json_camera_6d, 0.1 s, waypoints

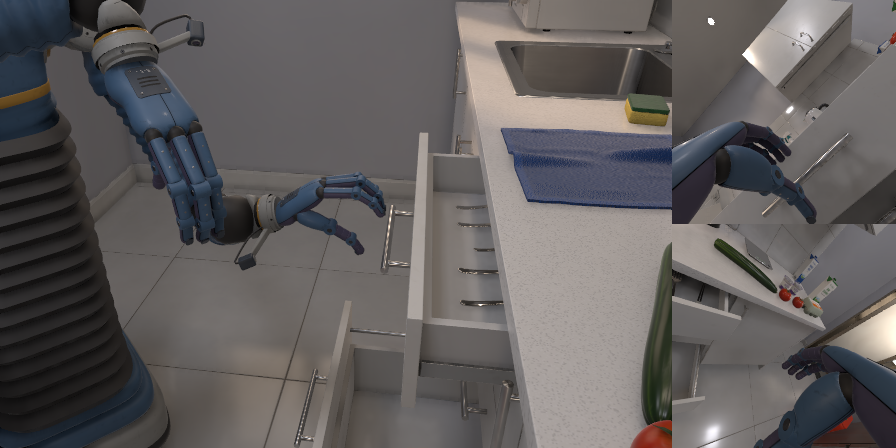R -170 -24 637, 0 87 50, 59 40 -70, 116, tips 15 -27 139, 23 111 142, 6 111 142, -11 111 137. L 50 9 943, 91 40 9, -39 77 51, 69, tips 15 0 143, 23 -84 142, 6 -85 142, -10 -85 137. Camera 1293, 0 -87 -50
{"right": {"position": [-0.170, -0.024, 0.637], "rotation": [0.804, -0.298, 0.514, 0.594, 0.401, -0.697], "gripper": 0.116, "thumb": [0.015, -0.027, 0.139], "index": [0.023, 0.111, 0.142], "middle": [0.006, 0.111, 0.142], "ring": [-0.011, 0.111, 0.137]}, "left": {"position": [0.050, 0.009, 0.943], "rotation": [-0.139, 0.500, -0.855, -0.386, 0.768, 0.511], "gripper": 0.069, "thumb": [0.015, 0.000, 0.143], "index": [0.023, -0.084, 0.142], "middle": [0.006, -0.085, 0.142], "ring": [-0.010, -0.085, 0.137]}}

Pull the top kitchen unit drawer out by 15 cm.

{"right": {"position": [-0.170, -0.024, 0.638], "rotation": [0.804, -0.299, 0.513, 0.594, 0.401, -0.697], "gripper": 0.116, "thumb": [0.015, -0.027, 0.139], "index": [0.023, 0.111, 0.142], "middle": [0.006, 0.111, 0.142], "ring": [-0.011, 0.111, 0.137]}, "left": {"position": [-0.019, -0.002, 0.948], "rotation": [-0.138, 0.498, -0.856, -0.390, 0.767, 0.509], "gripper": 0.102, "thumb": [0.015, 0.019, 0.141], "index": [0.023, -0.101, 0.142], "middle": [0.006, -0.102, 0.142], "ring": [-0.011, -0.102, 0.137]}}
